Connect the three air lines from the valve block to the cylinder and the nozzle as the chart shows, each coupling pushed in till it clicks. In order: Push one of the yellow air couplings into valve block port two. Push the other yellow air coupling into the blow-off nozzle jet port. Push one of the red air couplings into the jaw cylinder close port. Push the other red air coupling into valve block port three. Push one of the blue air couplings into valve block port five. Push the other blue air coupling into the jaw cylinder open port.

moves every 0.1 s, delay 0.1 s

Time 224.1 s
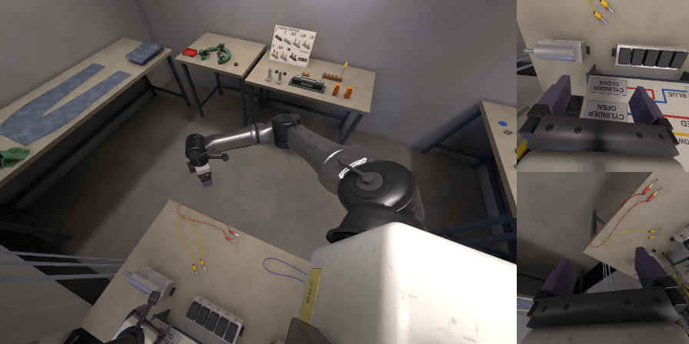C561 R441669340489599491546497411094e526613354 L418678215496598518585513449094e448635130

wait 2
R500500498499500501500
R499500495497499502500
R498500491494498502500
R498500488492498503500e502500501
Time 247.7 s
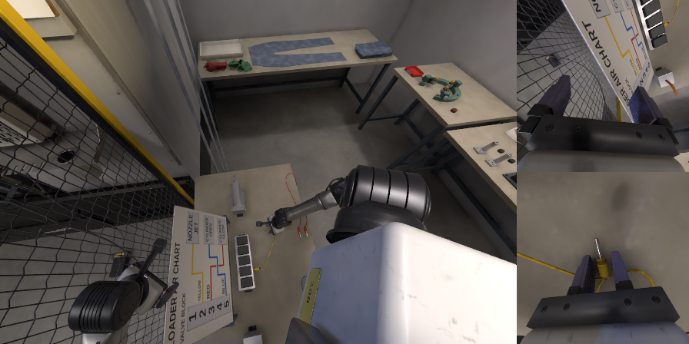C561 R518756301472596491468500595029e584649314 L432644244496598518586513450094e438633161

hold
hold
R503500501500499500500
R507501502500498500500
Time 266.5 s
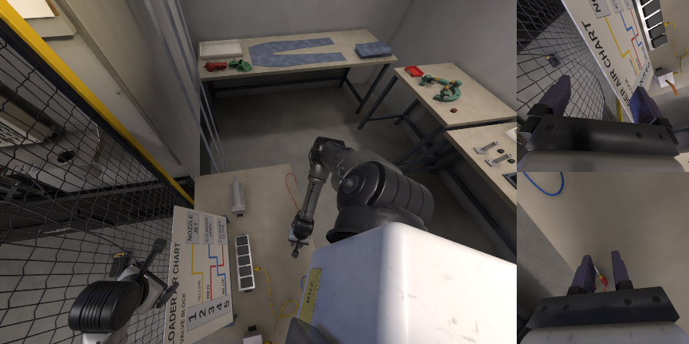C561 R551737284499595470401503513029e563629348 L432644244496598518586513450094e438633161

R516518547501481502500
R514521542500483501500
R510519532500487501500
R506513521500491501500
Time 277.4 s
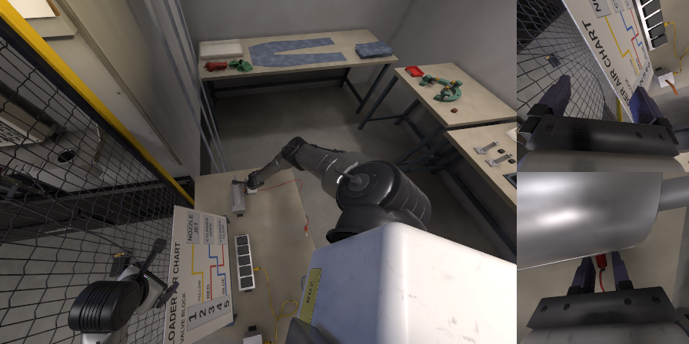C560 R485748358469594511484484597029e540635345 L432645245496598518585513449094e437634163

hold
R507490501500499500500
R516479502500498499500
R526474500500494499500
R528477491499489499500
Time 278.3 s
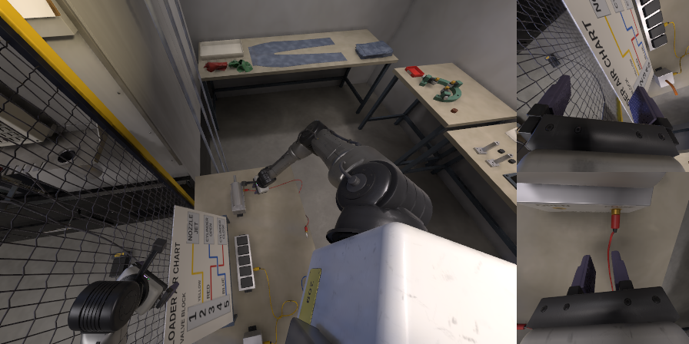C560 R502737351469595502461486591029e558622355 L432645245496598518585513449094e437634163

R534499476498481498500
R534500476498481499500
R534500475498481499500
R535499475498481498500
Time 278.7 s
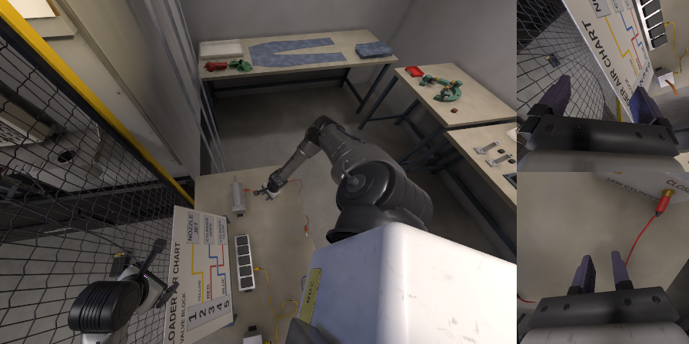C560 R517737341472596491436489576029e564619356 L432645245496598518585513449094e437634163

R534499476498481498500
R534499477498482499500
R535499475498482499500
R535499475498481498500
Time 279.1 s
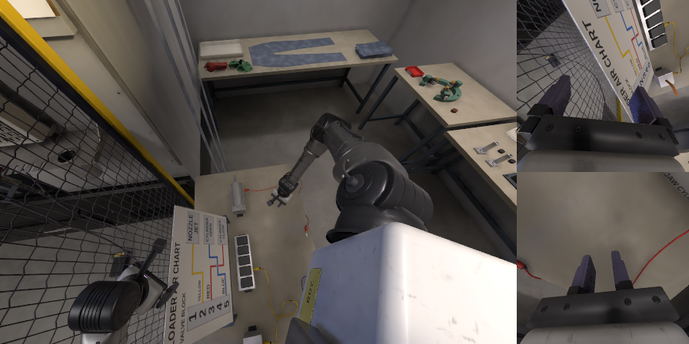C560 R532736330478596482418492557029e568616357 L432645245496598518585513449094e437634163

R534500477498481498500
R533502478498481498500
R534505477498481498500
R533508477498481499500
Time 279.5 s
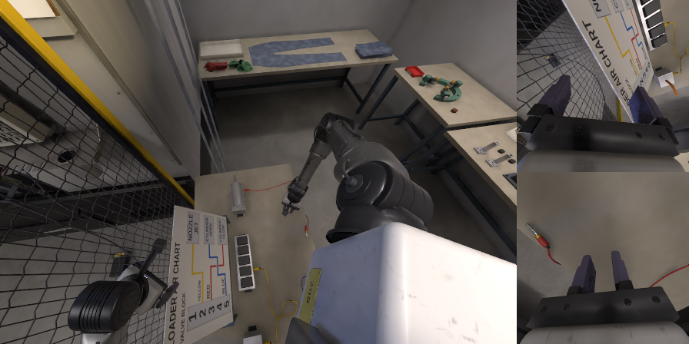C560 R546737320487596474405496531029e569617357 L432645245496598518585513449094e437634163

R533511478499482498500
R532513479500482498500
R529515480500482498500
R527517482500483498500
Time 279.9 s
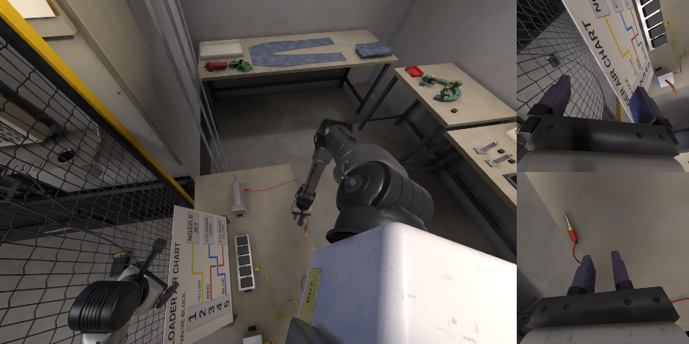C561 R559740311497596471400498503029e567621353 L432644244496598518586513450094e438633161

R521514487500487498500
R514510491500491499500
R507505496
hold
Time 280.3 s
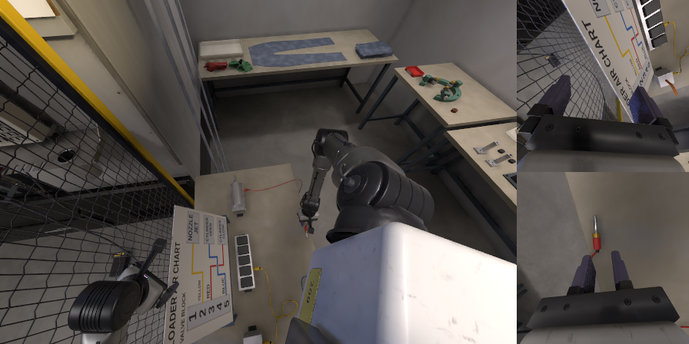C560 R568747306504596471401500487029e568627350 L432645245496598518585513449094e437634163

hold
hold
R500500500500499500500
hold
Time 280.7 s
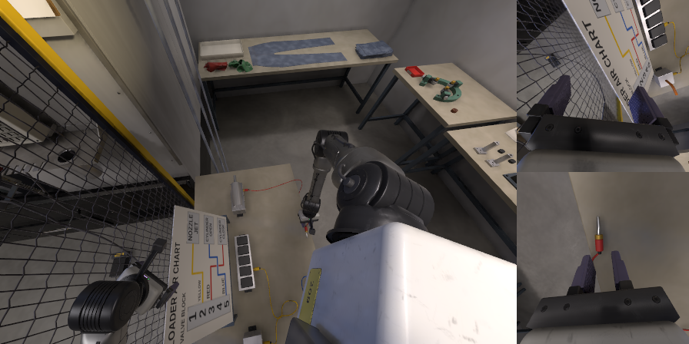C560 R568747306504596471401500487029e568627350 L432645245496598518585513449094e437634163

hold
R501502498500504500500
R503505496500508500500
R505509494500510499500
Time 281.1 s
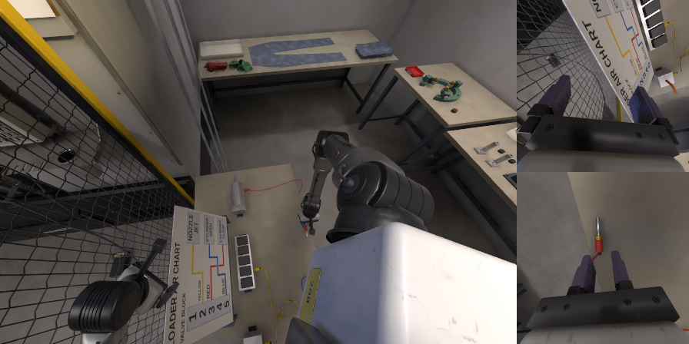C560 R569748305503596471400500492029e570628349 L432645245496598518585513449094e437634163

R505513493500510500500
R503518493500507500500
R503519494
R499515497
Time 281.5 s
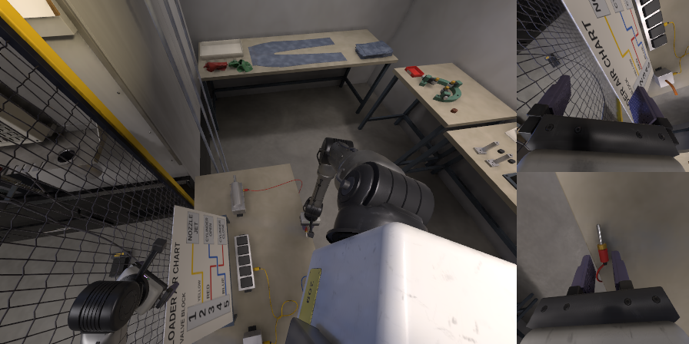C561 R569754302500595470400501501029e571632343 L432644244496598518586513450094e438633161

R499509499
R500504500
hold
hold
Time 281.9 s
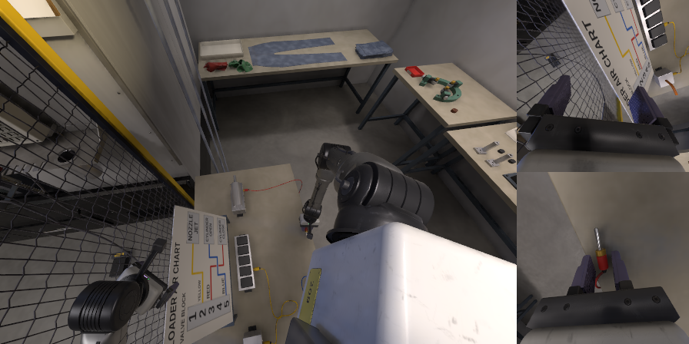C560 R570758302500595470400500502029e572636341 L432645245496598518585513449094e437634163

R500501501500500500471
hold
hold
hold
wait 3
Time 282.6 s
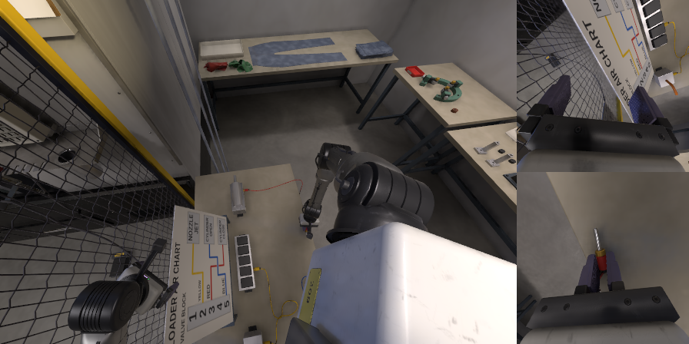C560 R570758302500595470400500502014e572636342 L432645245496598518585513449094e437634163

hold
hold
hold
hold
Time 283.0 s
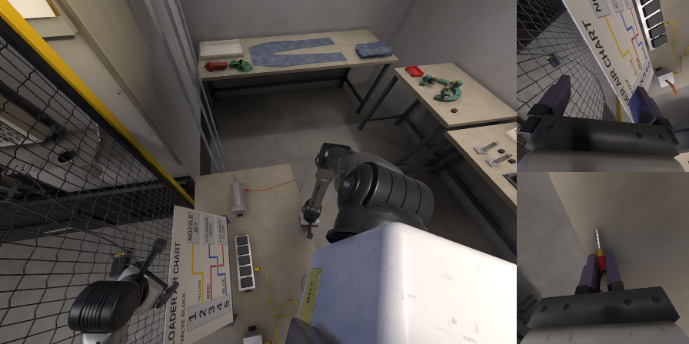C560 R570758302500595470400500502014e572636342 L432645245496598518585513449094e437634163

hold
R498493498500504500500
R494484496500509500500
R491476493500514500500
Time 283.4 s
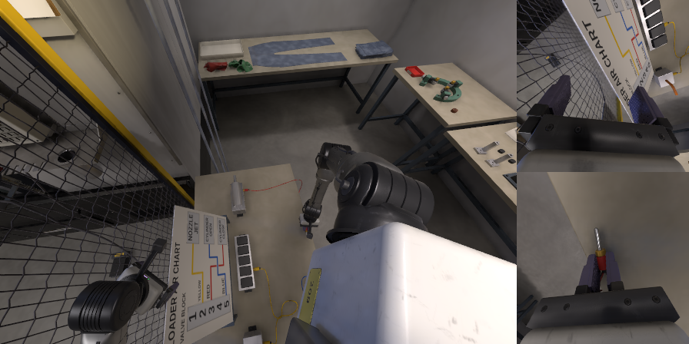C560 R569756302499596470400501506013e575634343 L432645245496598518585513449094e437634163

R487473491500517500500
R483475489500519500500
R479480487500519500500
R476488483500519500500
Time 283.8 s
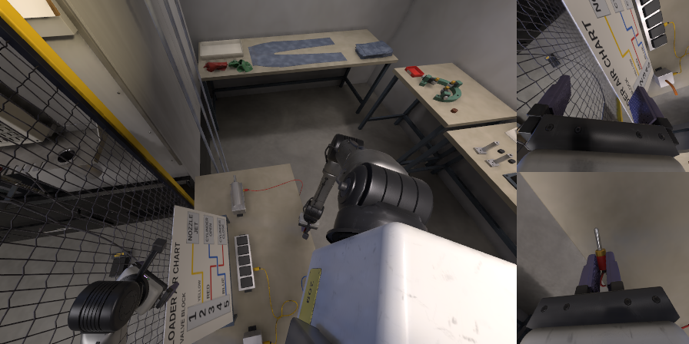C561 R562743298492596472404501530013e581626345 L432644244496598518586513450094e438633161

R473494480500519500500
R471498479500520501500
R469501479500520501500
R469502478500519500500e502518481
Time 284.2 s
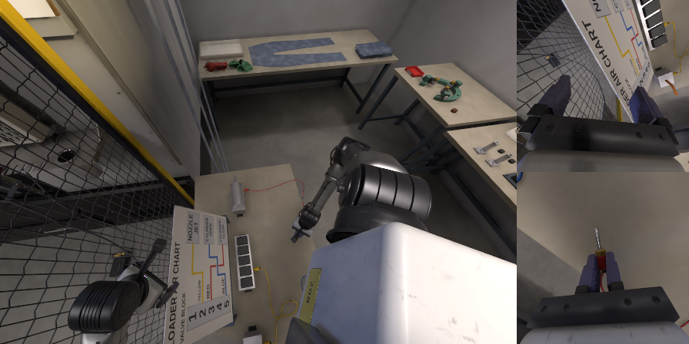C560 R552743290484596475417501556013e587633338 L432645245496598518585513449094e437634163

R468502477500519500500e500519480
R468502478500520500500
R470502478500520500500
R470502478500519500500
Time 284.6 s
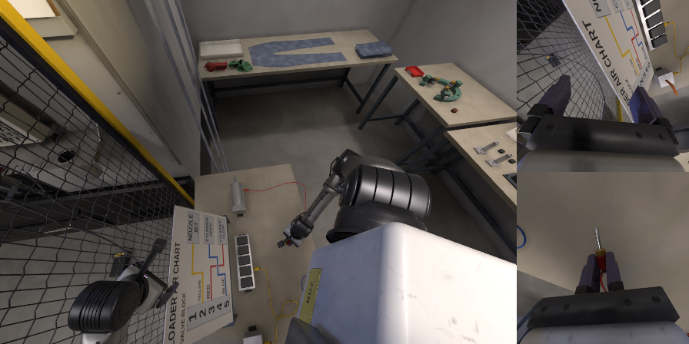C560 R538743280478596481437501578013e587641329 L432645245496598518585513449094e437634163

R469502479500519500500
R469503479500519500500
R470503480500519500500
R473502483500517500500
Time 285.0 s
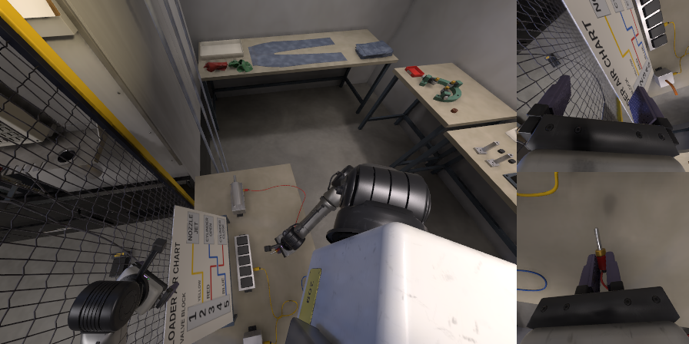C560 R525745271474596487461501592013e586650315 L432645245496598518585513449094e437634163

R476503487500515500500
R477504490500511500500
R476505491500507500500
R478505495501505500500
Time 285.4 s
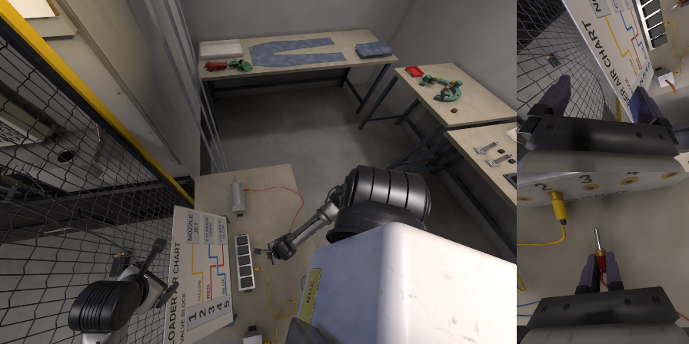C560 R515746266472596493480502598013e582655306 L432645245496598518585513449094e437634163

R482505496500504500500
R490503498
R495501500
hold
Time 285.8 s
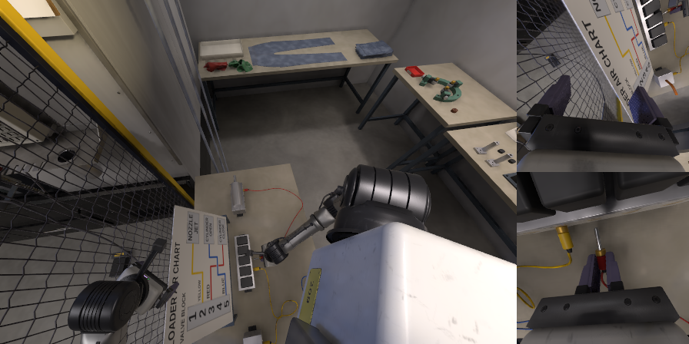C560 R508748264472596494485502599013e579658303 L432645245496598518585513449094e437634163

hold
hold
R499500499501500501500
R497500499
R496500498
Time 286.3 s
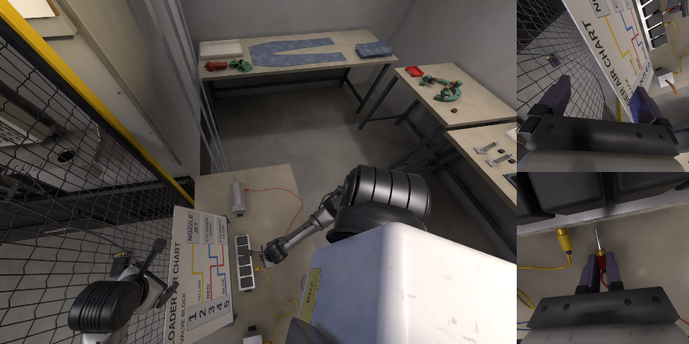C560 R508748264471596495484501599013e579658302 L432645245496598518585513449094e437634163

R495500499
R495500499
R495500499
R495500500
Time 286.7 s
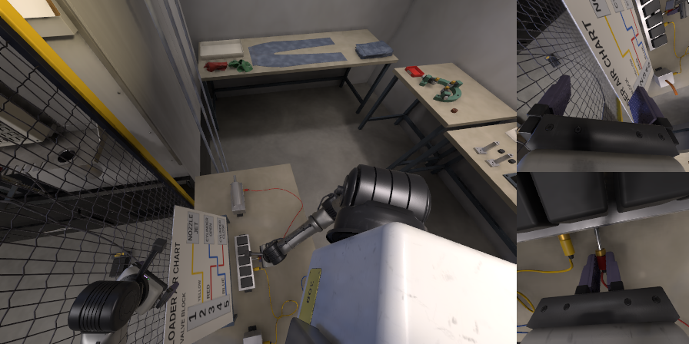C560 R506748264471595495484501599013e577658301 L432645245496598518585513449094e437634163

R495500500
R493500500
R491499499
R489499499
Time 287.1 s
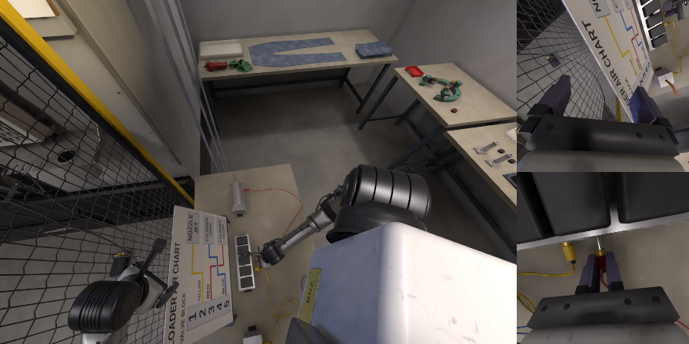C560 R504748263471596495484501599013e576659301 L432645245496598518585513449094e437634163

R486499499
R484499499
R484498499
R481498498
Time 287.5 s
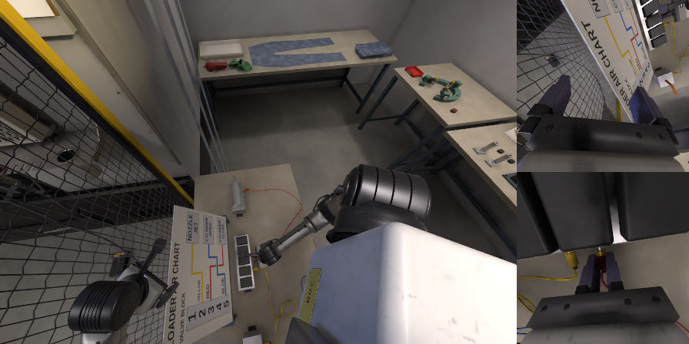C561 R501746262473596495483501599013e572658301 L432644244496598518586513450094e438633161

R477497498
R477497498
R480496498
R479496498
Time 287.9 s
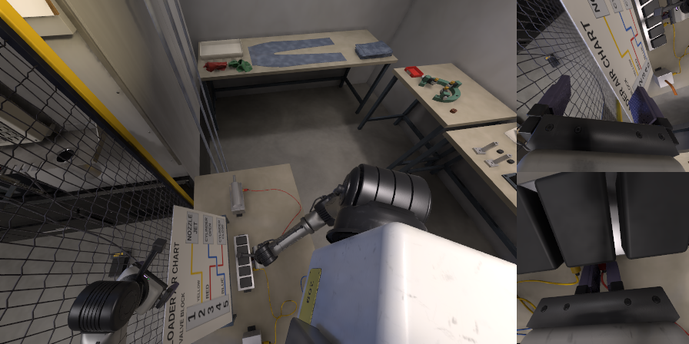C561 R498746262474596495483501599013e569659300 L433644244496598518586513450094e437633161

hold
hold
hold
R487498499
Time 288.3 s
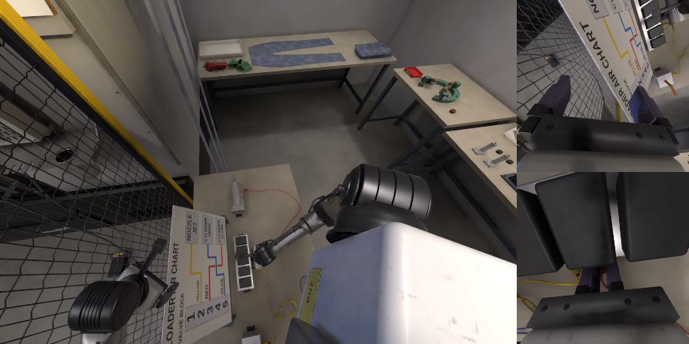C561 R498746262475597495483501599014e568659300 L432644244496598518586513450094e437633161

R494499500
R499501501
R503501501
R504501501
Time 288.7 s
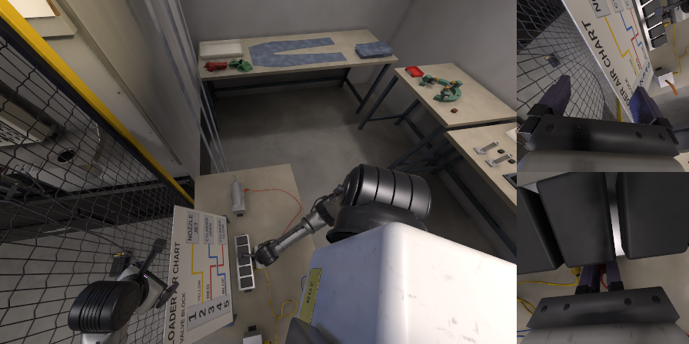C560 R499748263471595495484501599013e572660300 L432645245496598518585513449094e437634163

hold
hold
R501500500
hold
R501500500500500500500
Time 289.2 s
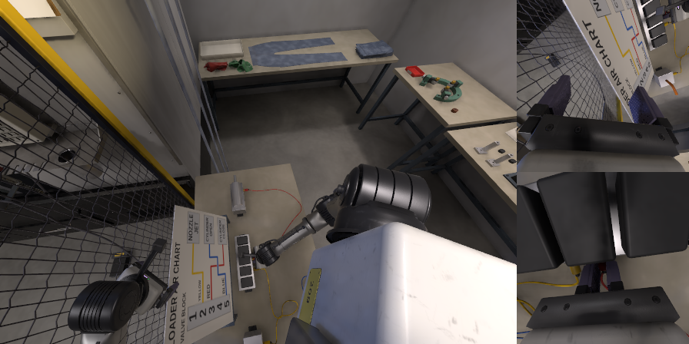C560 R499748263471595495484501599013e572660300 L432645245496598518585513449094e437634163

hold
R501500501500500500516
hold
hold
hold
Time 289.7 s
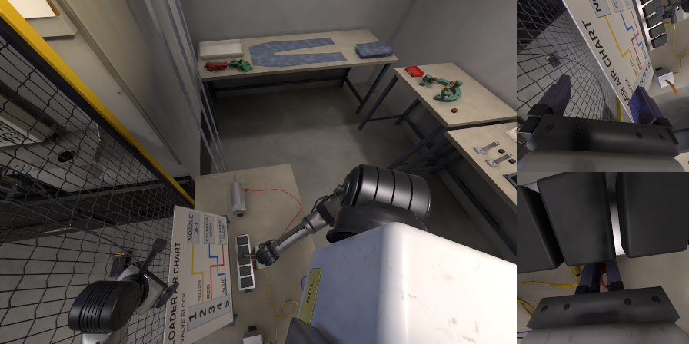C560 R499748263470595495484501599019e572660300 L432645245496598518585513449094e437634163

hold
hold
hold
hold
R507490500500499500500
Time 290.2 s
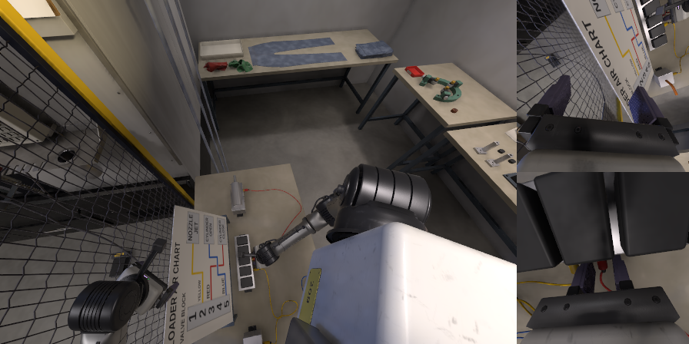C560 R499748263470595495484501599029e572660300 L432645245496598518585513449094e437634163

R516479500500498500500
R524476493500493500500
R526479483500488500500
R526486471500484500500
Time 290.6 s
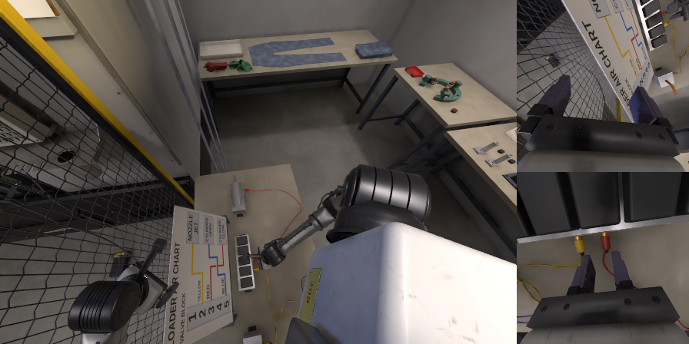C561 R507737259471595492474501596029e579655304 L432644244496598518586513450094e438633161

R526494465500482500500
R526499462500481500500
R526500462500480500500
R527500462500480500500
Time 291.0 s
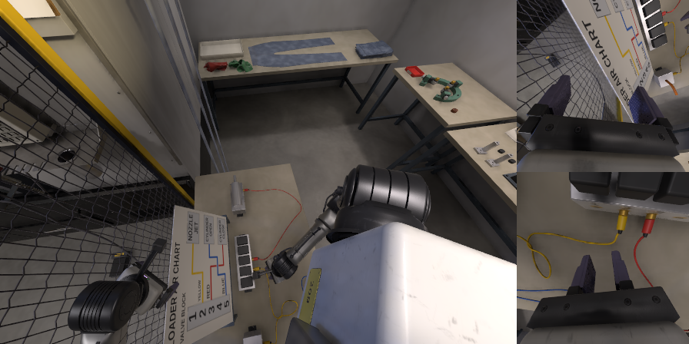C560 R519737244474595485449500586029e583656302 L432645245496598518585513449094e437634163

R527499462500481500500
R527499461500481500500e497504491
R527499462500480500500
R526499462500480500500
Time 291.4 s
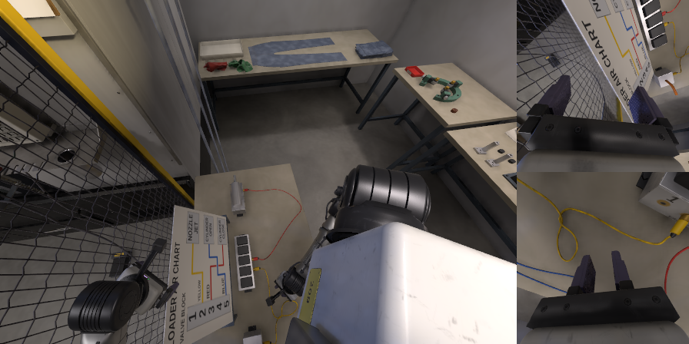C560 R530737228479595478427500568029e582658298 L432645245496598518585513449094e437634163

R527499462500481499500
R527500462500481499500
R526499463500481500500
R526500463500481500500
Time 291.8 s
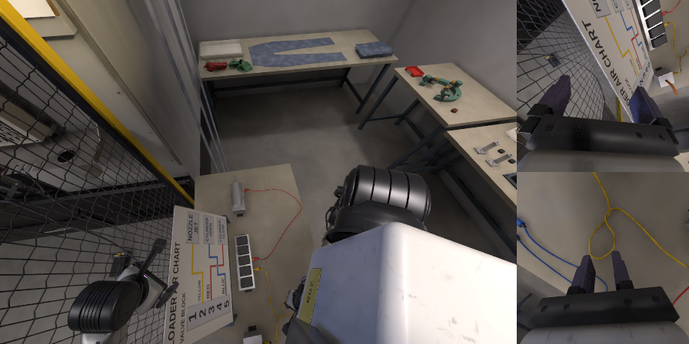C560 R542737212487596474410500545029e581660291 L432645245496598518585513449094e437634163

R527501463500480500500
R526503464500480500500
R525506465500481500500
R524510466500481499500
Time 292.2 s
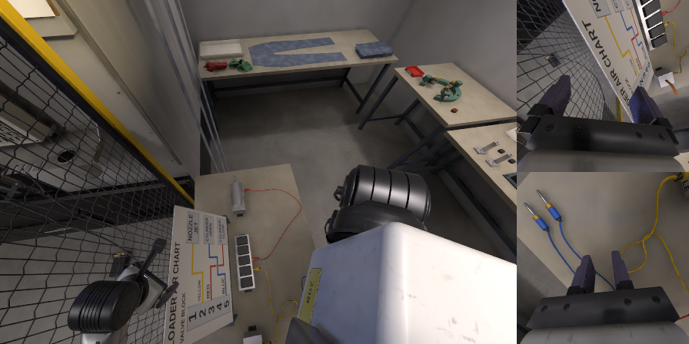C560 R553738196494596471401499517029e578662281 L432645245496598518585513449094e437634163

R524513466500480499500
R523516468500481500500
R521518471500483500500
R516515478500487500500
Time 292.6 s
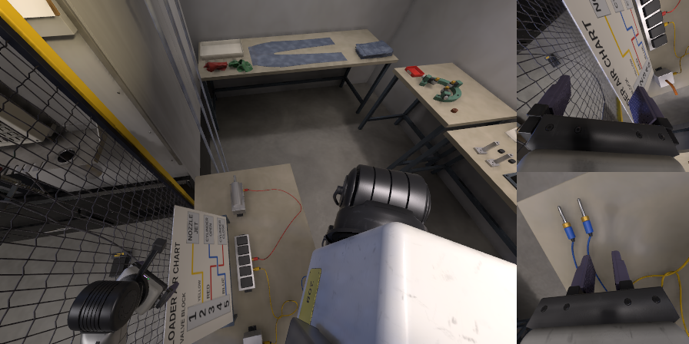C560 R563745183503596471401500489029e573663267 L432645245496598518585513449094e437634163

R510510486500491500500
R506506494500495499500
R503502498500498499500
hold
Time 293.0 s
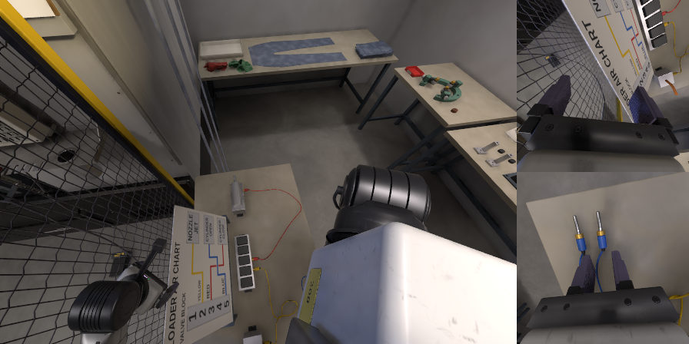C560 R566748179506596472402500481029e571663262 L432645245496598518585513449094e437634163

R500500500
hold
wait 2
R501507493500502500500
R502515487500504500500
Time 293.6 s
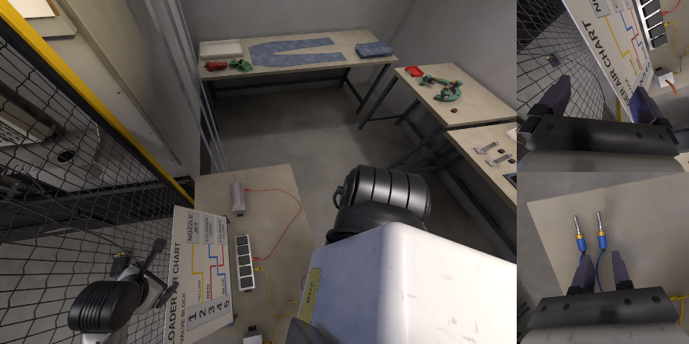C560 R566748179506596472402500481029e571662260 L432645245496598518585513449094e437634163

R502518486
R501517492500502500500
R500513497
R500508499
